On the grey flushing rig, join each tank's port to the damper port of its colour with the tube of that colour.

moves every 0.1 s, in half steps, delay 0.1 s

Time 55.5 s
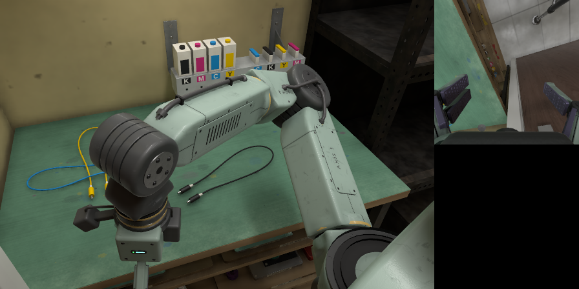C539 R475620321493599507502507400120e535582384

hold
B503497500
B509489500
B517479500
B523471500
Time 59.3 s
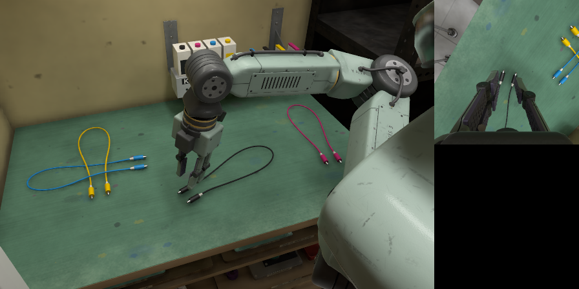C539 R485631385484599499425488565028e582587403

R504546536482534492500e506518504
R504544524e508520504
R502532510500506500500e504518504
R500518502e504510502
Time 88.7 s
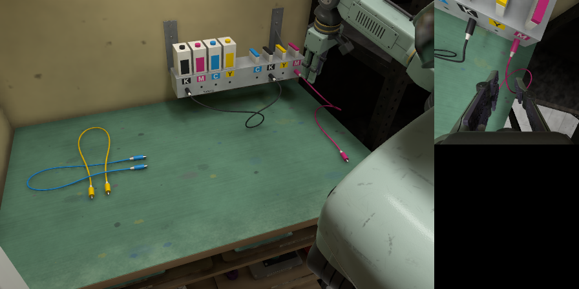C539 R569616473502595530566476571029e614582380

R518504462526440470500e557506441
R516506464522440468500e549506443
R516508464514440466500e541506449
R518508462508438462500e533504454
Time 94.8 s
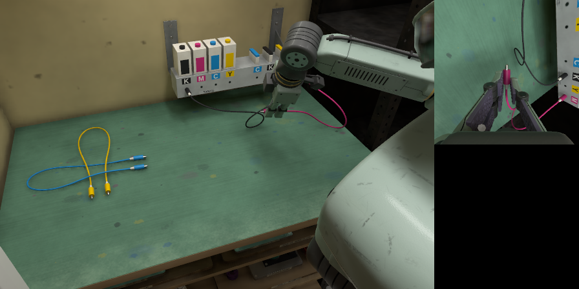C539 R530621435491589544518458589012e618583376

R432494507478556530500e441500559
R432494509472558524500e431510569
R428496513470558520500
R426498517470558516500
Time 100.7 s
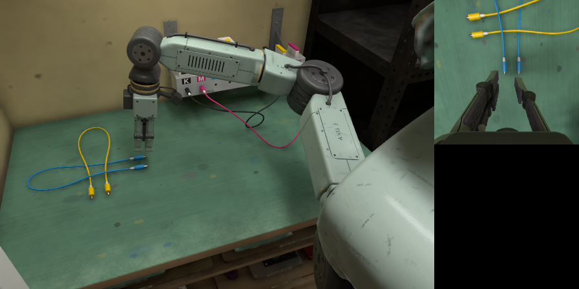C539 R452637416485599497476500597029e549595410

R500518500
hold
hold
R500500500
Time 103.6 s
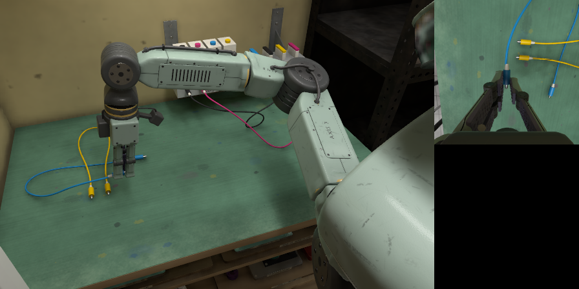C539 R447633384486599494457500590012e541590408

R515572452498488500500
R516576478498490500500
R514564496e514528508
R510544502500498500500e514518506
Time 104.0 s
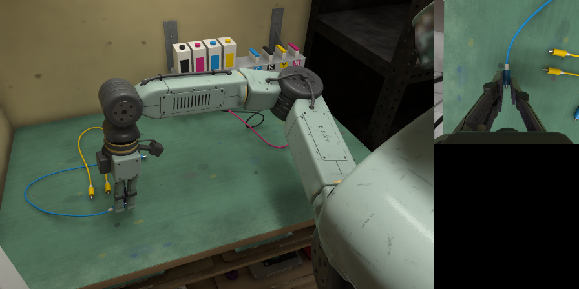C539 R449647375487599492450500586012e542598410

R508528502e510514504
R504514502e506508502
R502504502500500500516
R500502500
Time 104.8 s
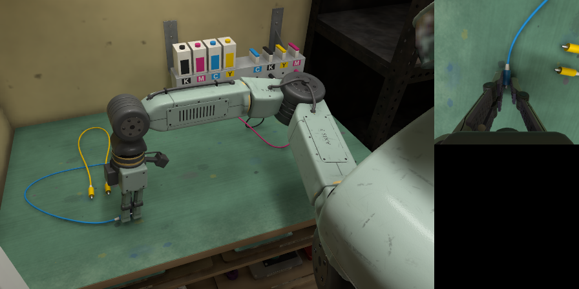C539 R450652375487599492449500586018e543599410

hold
hold
R500502500
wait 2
R500486500
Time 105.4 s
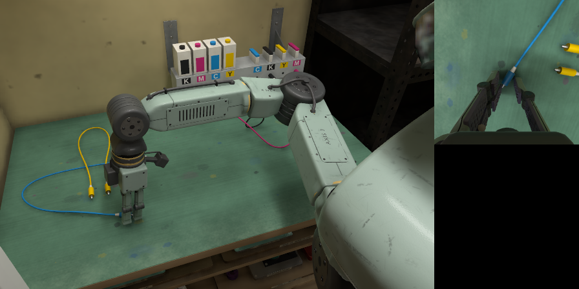C539 R450652375487599492449500586027e543599410

R498468502500496500500
R492450508502478500500
R486444514504456498500e478482494
R480456522504442496500e466486492
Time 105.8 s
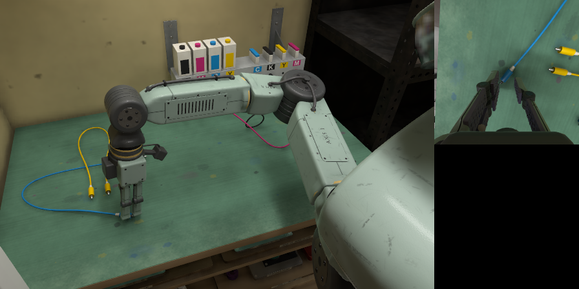C539 R449644376488599492440500580028e541597409

R474468530502436498500e464500494
R470482534502434498500e460508493
R470492534502434498500e458506491
R470498534500434498500
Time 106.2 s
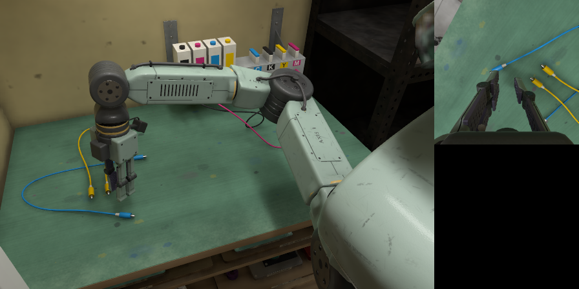C539 R444638383495599489410500545028e532597408

R470500536500434500500
R468504538498434500500
R466506536498436500500e458494483
R468508536498442502500e464480484
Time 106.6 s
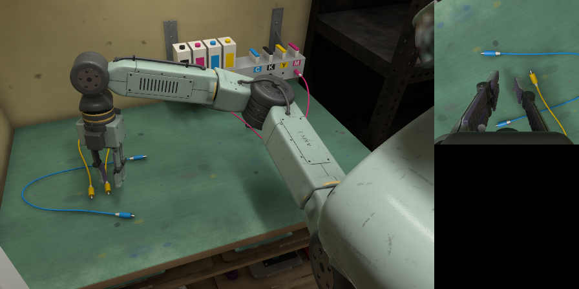C539 R437639391502599486400501493028e523599405

R470508536498450502500e466488484
R476510528498468502500e470500488
R482510520500482502500e480504492
R490506510e488500496
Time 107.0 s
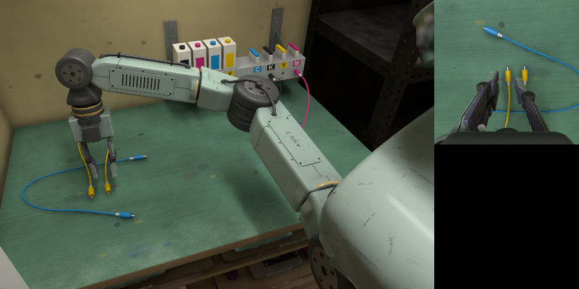C539 R432640397505599485405500468028e516598403

R498502504500498500500
R500500500
hold
hold
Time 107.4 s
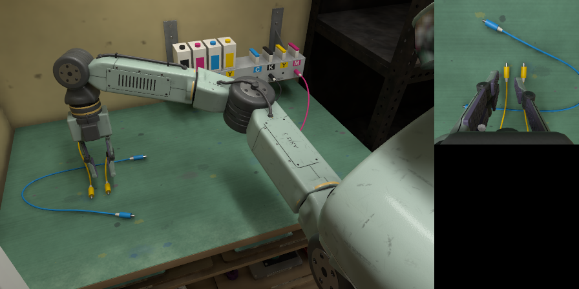C539 R431641398506599485406500466028e516598403

hold
R500526502
R500550502500498500497
R500556502
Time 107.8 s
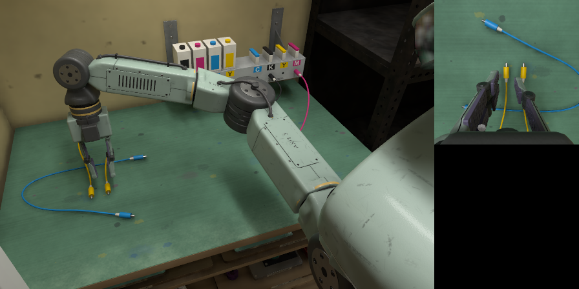C539 R431644398506599485406500466028e516601403

R500542502500500500495
R502528500
R500514500500500500478
Re504494500
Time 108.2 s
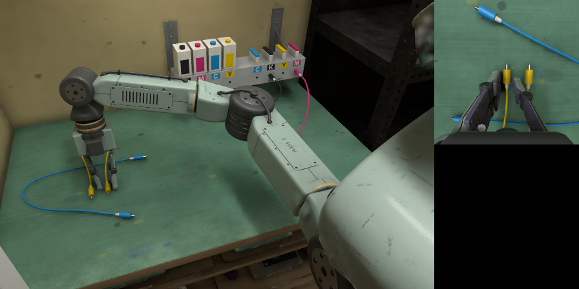C539 R431652398506599485406500465021e517605404

hold
hold
hold
hold
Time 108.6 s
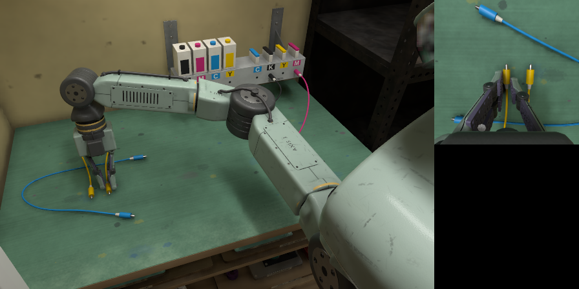C539 R431652399506599486406501465012e517603404

hold
hold
R498488498
R500466500500502502500
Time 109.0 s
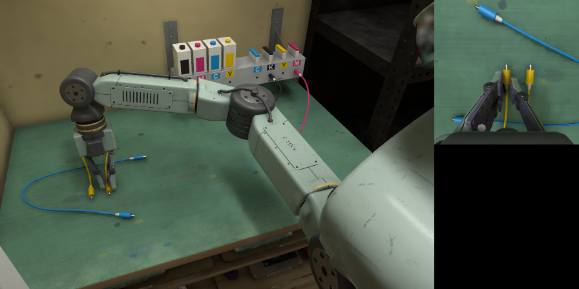C539 R431652398506599486406501465012e517603404

R514434506506518504500
R530416512514536508500
R546422519520548516500e582446519
R558438523522554522500e606450521
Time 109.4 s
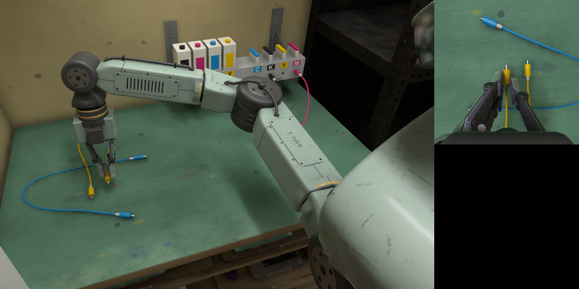C539 R435638400499600492402498482012e527595406

R564454527522558528500e618458517
R566462529522558530500e620470512
R568470529520558532500e616478503
R568476527516560532500
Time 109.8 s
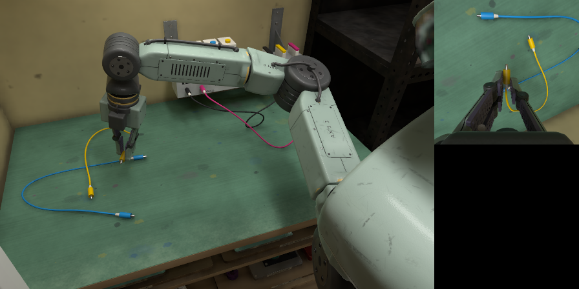C539 R449628405479597514405477521012e552588408

R570480527510562532500
R572484529504562530500
R574486529496564528500e590500485
R574488529490564524500e578496481
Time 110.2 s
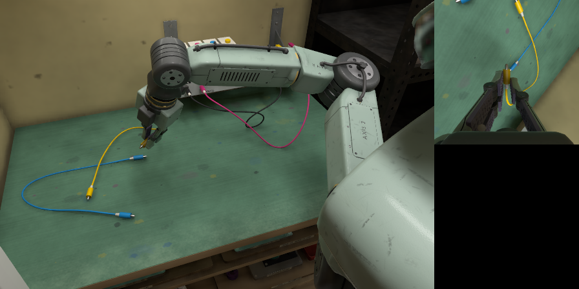C539 R466624411468588533436453561012e573587405

R578490529486566520500e572496479
R578492529484566518500e564504481
R576492529482566518500e560504479
R576490529482566518500e560498475
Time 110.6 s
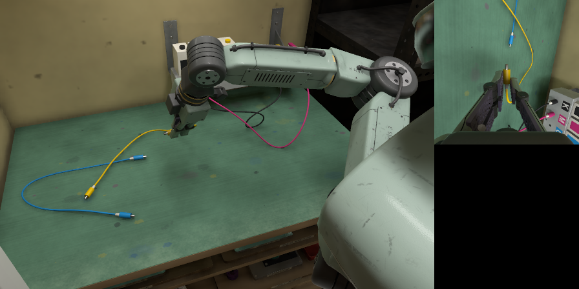C539 R480622416471588538473454585012e587587401

R576490531482566518500
R576492533482566516500
R572494537478564512500
R569494541476564508500e526490480
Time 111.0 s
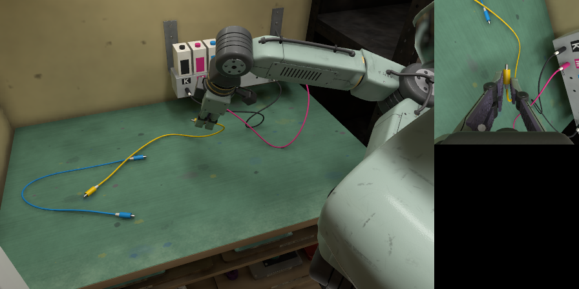C539 R496620423478589539522466591012e598588395

R567496547472564504500e516488486
R565496553472564504500e508488490
R557500565472564504500e498490498
R545502573474562504500e486492506
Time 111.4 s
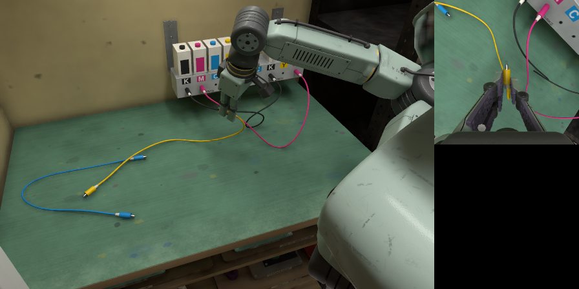C539 R512619435490596526567487573012e600586393

R529506588476562504500e468494518
R513508596480558504500e454498525
R495510594488546504500e444500529
R481512588496532504500e444504527
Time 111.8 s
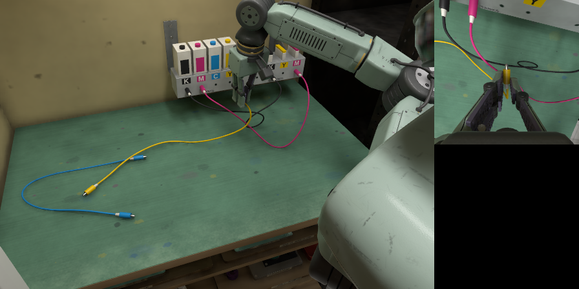C539 R516621451495599513590499543012e591586398

R479510566502516502500
R483506542
R490502520
hold
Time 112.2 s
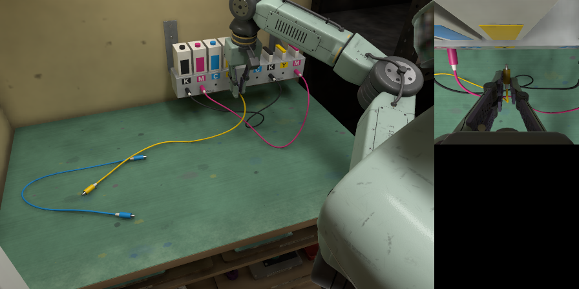C539 R513622463495599513594500534012e584586402

hold
hold
R500500500
hold
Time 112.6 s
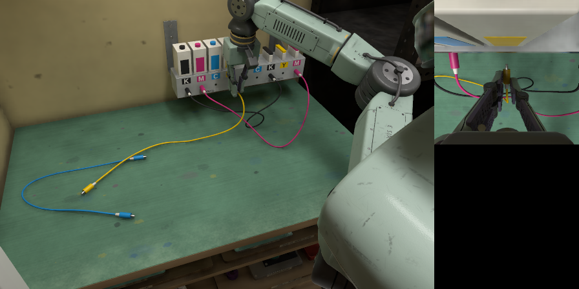C539 R513622464495599514594500534012e584587402

hold
hold
hold
hold
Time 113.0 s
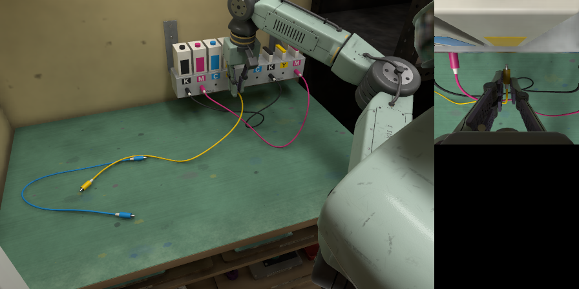C539 R513622464495599514594500534012e584587402

hold
hold
R500500502
R496500510
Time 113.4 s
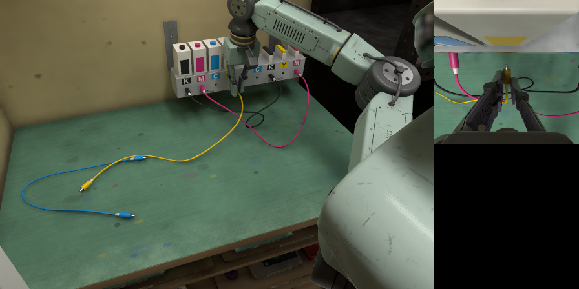C539 R513622464495599514594500534012e584587402

R492500518
R490500520
R492500518500502500500
R494498516
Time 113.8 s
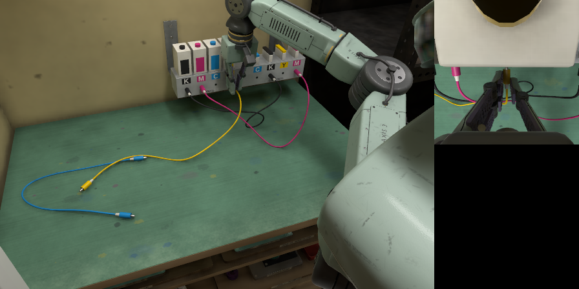C539 R511622468495599513594500534012e580587403

R494500514
R494500518
R494500520502500500500
hold
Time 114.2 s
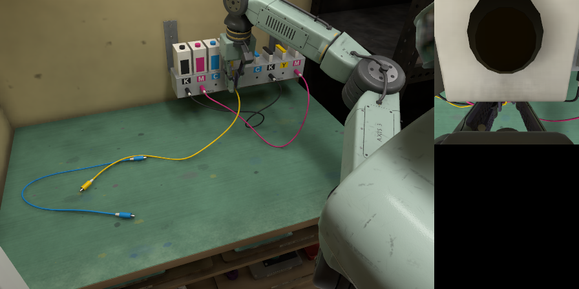C539 R510622470496599512594500533012e577587404

hold
R500502502
R502502498
hold
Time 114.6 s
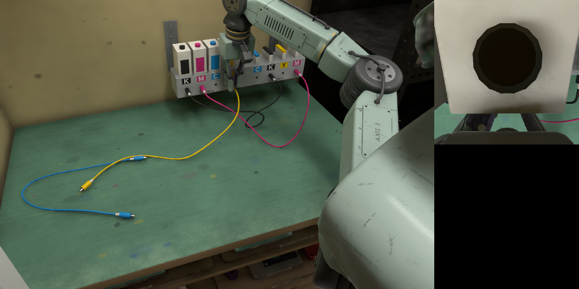C539 R510622470495599513594500533012e578587404

R502500498
hold
hold
R502500498500500500514
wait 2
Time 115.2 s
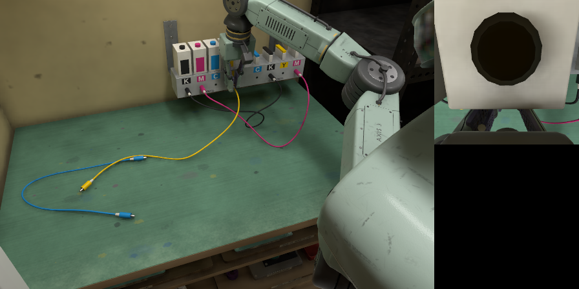C539 R510622470495599514594500534013e578587404

hold
hold
hold
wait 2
R502488488
